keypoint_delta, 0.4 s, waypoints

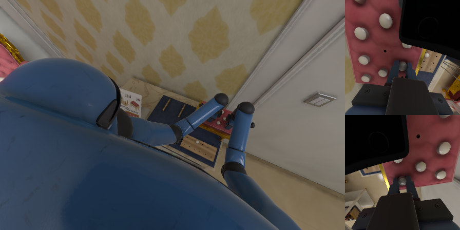R 372 729 319, 1 100 1, 45 -1 89, 22. L 258 730 376, 1 100 1, -45 1 -89, 22. Base. Camera 942, -1 87 49, 100 1 0

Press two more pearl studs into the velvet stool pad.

R501503501492500486503501508 L501503501492500486503501508 B500500500
